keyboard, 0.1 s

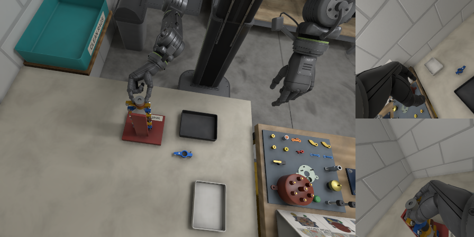R -62 499 271, 5 42 -90, -100 -1 -6, 12, tips 13 22 104, 12 58 105, 5 37 60, -8 34 54, -18 33 49. L 297 388 247, 0 100 0, 11 0 99, 26, tips 12 -13 105, 13 -65 105, 5 -37 62, -9 -34 56, -18 -33 50. Base. Camera 748, 10 91 39, 99 -11 0

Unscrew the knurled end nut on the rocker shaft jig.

R> q2 x12 thumb 1 2 -3 index 0 -2 -3 middle 0 0 -2
